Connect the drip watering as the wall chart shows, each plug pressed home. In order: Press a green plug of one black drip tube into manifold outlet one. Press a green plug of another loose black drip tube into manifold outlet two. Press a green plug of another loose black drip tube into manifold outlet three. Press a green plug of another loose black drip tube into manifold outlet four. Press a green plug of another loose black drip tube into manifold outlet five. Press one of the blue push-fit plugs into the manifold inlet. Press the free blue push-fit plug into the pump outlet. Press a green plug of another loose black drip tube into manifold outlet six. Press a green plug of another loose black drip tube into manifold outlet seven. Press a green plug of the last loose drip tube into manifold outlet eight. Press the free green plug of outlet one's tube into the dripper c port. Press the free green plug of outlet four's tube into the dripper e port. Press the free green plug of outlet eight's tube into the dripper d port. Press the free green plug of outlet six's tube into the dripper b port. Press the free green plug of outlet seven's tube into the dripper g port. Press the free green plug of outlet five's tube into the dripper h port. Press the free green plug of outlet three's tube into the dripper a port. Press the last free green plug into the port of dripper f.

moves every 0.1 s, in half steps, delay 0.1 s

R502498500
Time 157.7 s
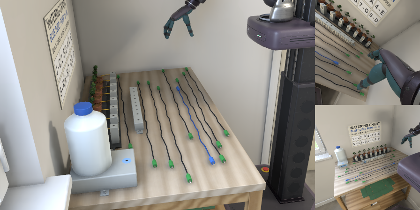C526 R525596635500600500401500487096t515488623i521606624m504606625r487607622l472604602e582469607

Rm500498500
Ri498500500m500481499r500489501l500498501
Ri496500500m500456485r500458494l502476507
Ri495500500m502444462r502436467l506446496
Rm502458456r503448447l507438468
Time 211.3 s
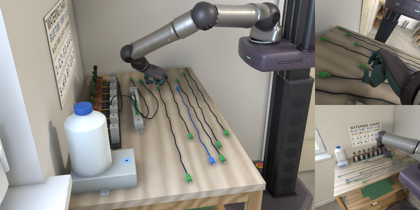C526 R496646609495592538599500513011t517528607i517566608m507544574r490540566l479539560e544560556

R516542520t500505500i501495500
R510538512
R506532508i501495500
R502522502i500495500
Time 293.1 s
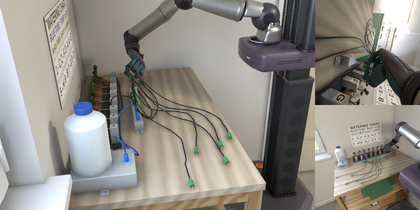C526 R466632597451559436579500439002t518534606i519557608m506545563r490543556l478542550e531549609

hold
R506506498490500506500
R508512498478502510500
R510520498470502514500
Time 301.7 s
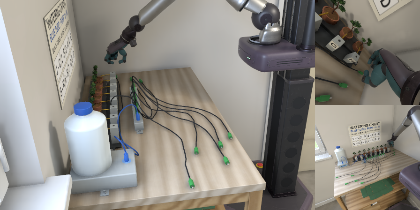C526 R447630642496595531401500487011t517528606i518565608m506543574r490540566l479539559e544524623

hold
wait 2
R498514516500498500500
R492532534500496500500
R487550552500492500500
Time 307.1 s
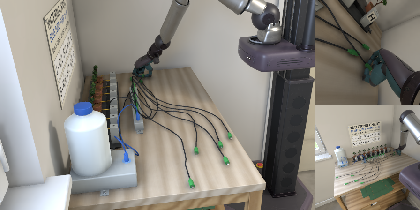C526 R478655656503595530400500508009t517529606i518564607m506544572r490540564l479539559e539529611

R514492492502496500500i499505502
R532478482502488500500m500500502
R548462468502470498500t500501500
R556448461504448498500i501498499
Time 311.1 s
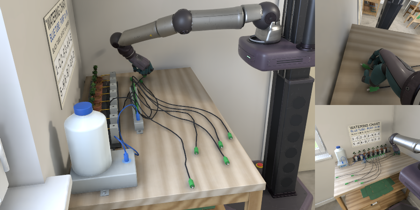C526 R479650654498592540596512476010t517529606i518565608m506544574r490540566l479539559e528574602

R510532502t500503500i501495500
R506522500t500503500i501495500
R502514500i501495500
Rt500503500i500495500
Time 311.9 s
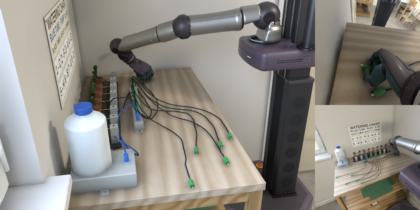C526 R480655654502592539595510472001t518534605i519557607m507544572r490540564l479539558e528579607

Ri506477483m500500497r500500497
Rt504525483m500500497r500500497l501501498
R502504502m500500497l500500498
Ri506476482m500500497r500500497l500500498
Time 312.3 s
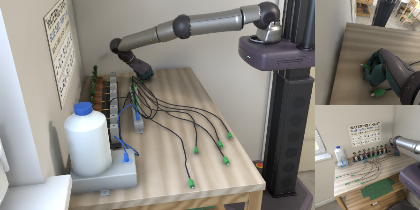C526 R480655654502592539595510472000t518535605i519557607m507544568r491540561l479540555e528579607

hold
Rm500500497r499500497l500501498
hold
hold
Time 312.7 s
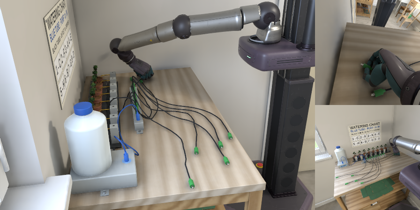C526 R480655654502592539595510472000t518535605i519557607m507544565r490540558l479540553e528579607

Rm500501498r500501499l500501498
hold
hold
Rr500501499
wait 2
Rr500502499
Rt503523484i506477483
R506492498t502521486i505479485l500501500
R512474492t502519488i505480487
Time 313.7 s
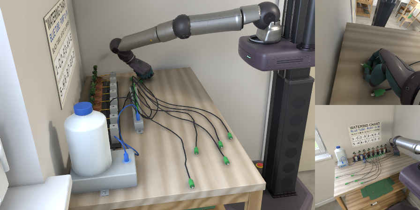C526 R480655654502592539595510472001t518535605i518557608m507545563r490543556l478542551e528579606

R528452470498502502500t501518490i504481488
R545434444492506502500t501514492i503485491m500501499l500500499
R559426413484510504500t500509495i502489494m500501498r499501498
R563422393474516506500r499501499
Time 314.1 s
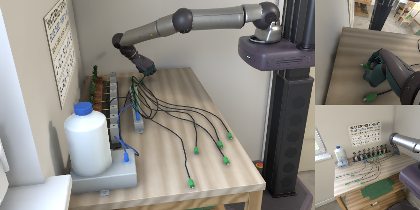C526 R486645645502594535594510468001t518535606i518557608m507546562r490543555l478542550e529566591

R553422377466522510500t501511494i503487493
R543426370460528512500t502513493i503486492m500500501r500500501l501500501
R527432362456530516500t502515491i504485490
R515438358452534520500t502516491i504484489
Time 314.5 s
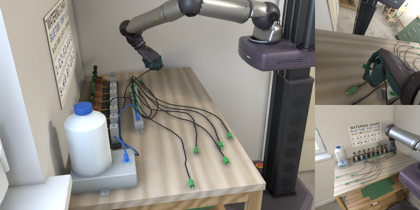C526 R494633622497599514588509453002t518535606i518557608m507546562r490544555l478542550e536546579

R501446356450536525500
R491452356450538529500m500499500
R477458356452538532500
R467464354452540536500
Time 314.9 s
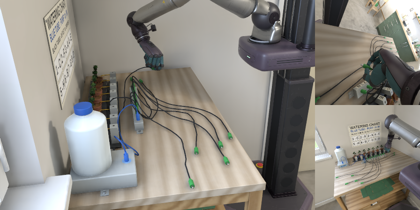C526 R492624595481597488574507433001t518535606i518557608m507545562r490544556l478542551e544531576

R457472354454540540500
R451478356456540542500
R441484359462540546500
R431490363464540546500
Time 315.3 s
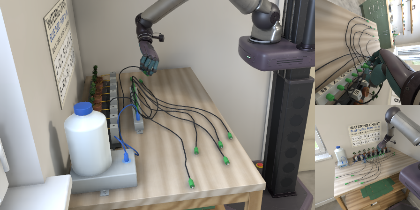C526 R482620569453584473554503416001t518535606i518557608m507545562r490544556l478542551e551522572

R421498367470538546500
R413508373474536544500
R411514389482528536500
R415518407488520524500
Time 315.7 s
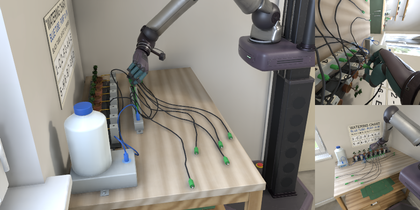C526 R466620546428564474534501406001t518535606i518557608m507545562r490544556l478542551e553524567

R429518435492510514500
R446516457
R464510476
R478504488t502515492i504485490
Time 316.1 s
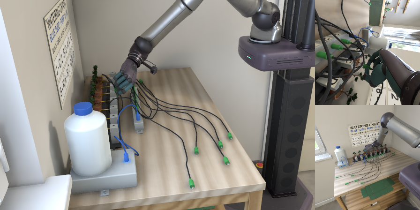C526 R455623537423559476530500405001t518535606i518557608m507545562r490544556l478542551e549531565

R488502494t501511495i502489494
Rt501507497i502492496
hold
hold
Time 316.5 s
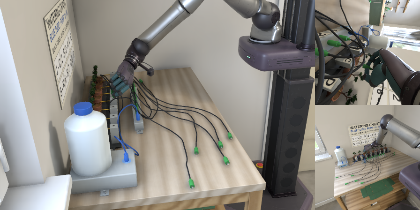C526 R453623536423559476530500405002t518534606i519557608m507545562r490544556l478542551e549533565

hold
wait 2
R500498504
hold
hold
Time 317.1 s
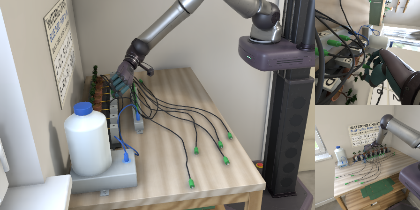C526 R453623536423559475530500405002t518534606i520557608m507545562r490544556l478542551e548533565

hold
R502504502494500512500
R500510502488500522500
R500518502484502532500
R498520502482502534500
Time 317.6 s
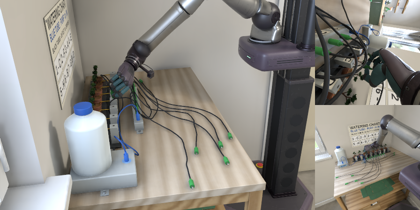C526 R453624536419552473530498405002t518534606i520557608m507545562r490544556l478542551e547535566

R500524500484502530500
R500526502488502524500
R500520504
R500512504496500508500
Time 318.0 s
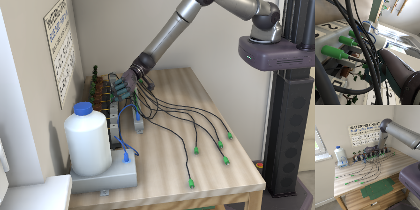C526 R452628535411534471530496405002t518534606i520557608m507545562r490544556l478542551e543541566

R502508502
R502506502
R502506502
R502508504
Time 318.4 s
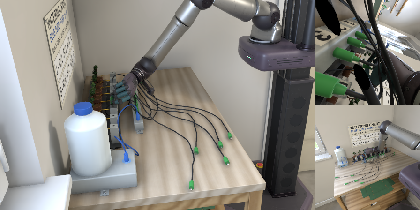C526 R452630535410532470530495405002t518534606i520557608m507545562r490544556l478542551e543543567

R502510506
R502512508t501509496i501490495
R502512508502500500500t501511495i501489494
Rt501512494i501487493
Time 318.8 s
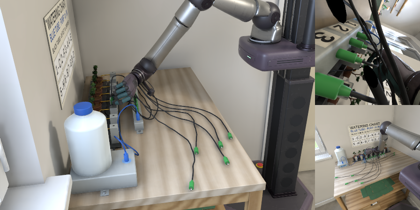C526 R452631536410532470530495405001t517534606i520557608m507545562r490544556l478542551e542543567

Rt502514493i502486491
Rt502515492i502484490
Rt503517490i501482488
Rt503517491
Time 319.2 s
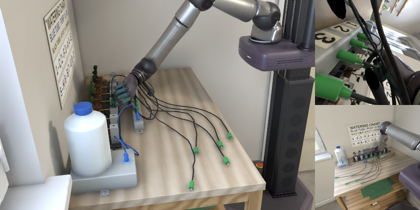C526 R452631536410533471530496405001t516535606i519557608m507545562r490544556l478542551e542543567

hold
hold
R500516510500504502500
R500524512502508502500t504523485i505477483r500499500
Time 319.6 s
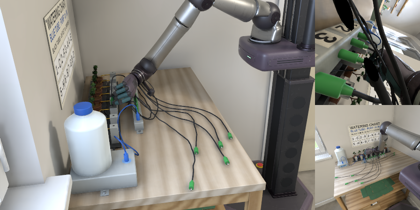C526 R452631536410533471530496405001t516535606i518557608m507545562r490544556l478542551e542544567

R500530514502518502500t505525483i506475481
R502534514502528500500
R504534514502540500500i506474480e520504470
R506536514502546498500e526502462
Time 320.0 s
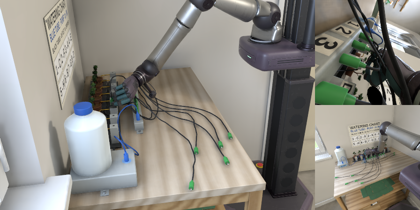C526 R451632536407531481519495402000t515536605i518558608m507545562r490543556l478542551e544543564

R506534514504536498500
R504532516504522498500
hold
hold
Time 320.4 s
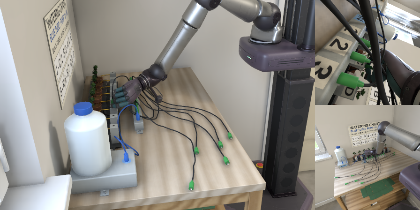C526 R452634537405532498500495400000t514537605i518559609m507545562r490543556l478542551e547542560

hold
hold
hold
hold
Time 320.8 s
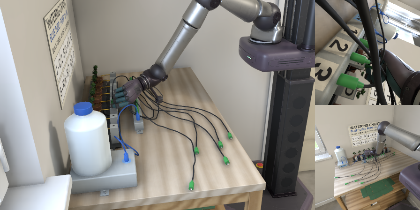C526 R452634537405532498500495400000t514538605i518559609m507545562r490543556l478542551e547542560

R502506502i506473480
R502490492t506519488i505476484m500500502r500500501l500499501
R502488490t504508496i502489493m500499506r500497503
Rt503495500i500503498m500499509r500497506l501498505
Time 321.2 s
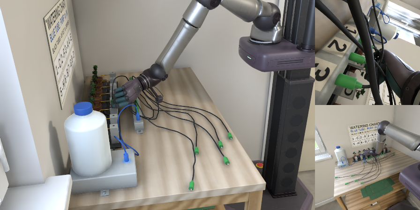C526 R452633537406533500499496400000t515536606i519558608m507545563r490543556l478541551e548541560

R504492496t502492502i499508499m499501507r500499506l501498507
R510492498t502492503i499509500m500500503r500500504
R520494500t501493502m500500502r500500502
R530492502t501496500i500502501m500500502r500500502l500500502
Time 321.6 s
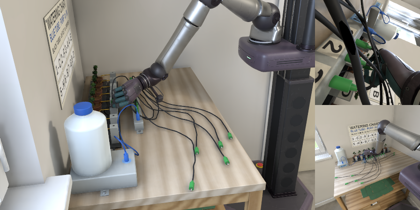C526 R453633536405532500499497400012t518528608i518565607m506544571r490540563l479539558e549540559

R536486502i500499500m500500503r500500502
R538480502t500500499i500499500r500500502
R528484502t500501499r500500502
Rt499502499
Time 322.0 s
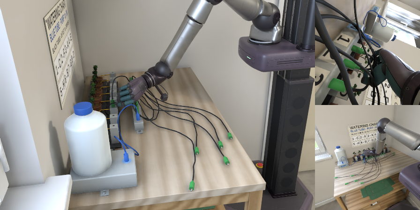C526 R459630535405532500499496400014t518525607i517566608m506544574r490540565l479539559e552535558

Rt499502499
Rt500502500
hold
R504494502t500501500
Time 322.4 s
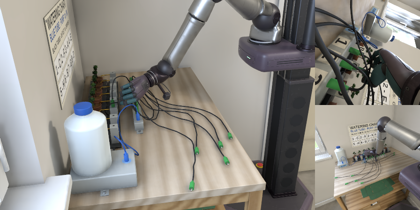C526 R459630535405532500499497400012t517528606i517566608m506544574r490540566l479539559e552535558

R512474494498502498500
R522452482494506494500
R538440458482520480500
R551446439470532466500
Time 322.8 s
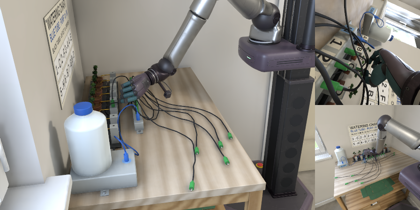C526 R462625533406534501497494400011t517528606i517566608m506544574r490540566l479539559e557529558

R561460419460540458500
R565476409454544456500
R569488399450544457500
R573498391448542457500
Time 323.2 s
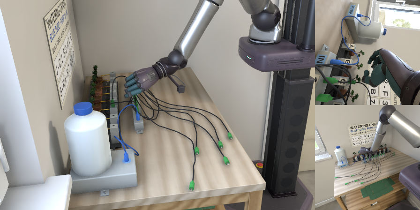C526 R472619519419557511469474408011t517528606i517566608m506544574r490540566l479539559e568520555

R579506383450542459500
R583514377450542459500
R585520373454542458500
R585526373456542456500
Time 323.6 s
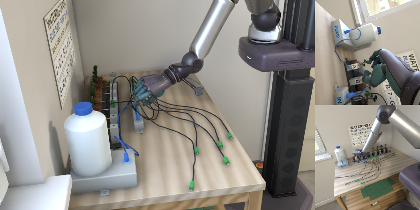C526 R486622498439579508440460431011t517528606i517566608m506544574r490540566l479539559e578521545

R583532371456542454500e537540450
R583536373458542452500e508544464
R581540375457542450500
R579544381457544450500
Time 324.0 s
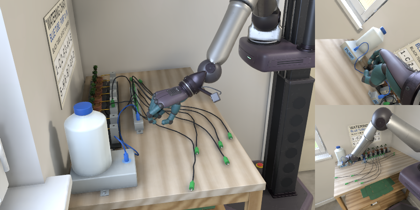C526 R501628474464593497415466460011t517528606i517566608m506544574r490540566l479539559e581528538

R577548385455544450500
R575550389456544452500
R567550399456540458500
R559548413462536466500
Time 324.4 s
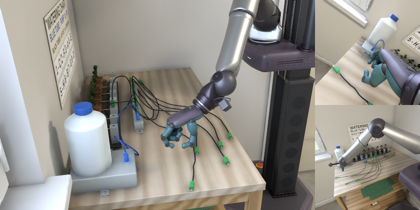C526 R515637452489597477401486491011t517528606i517566608m506544574r490540566l479539559e576541534

R547542432472526478500
R535532450482516486500
R520520474490508494500
R512508490
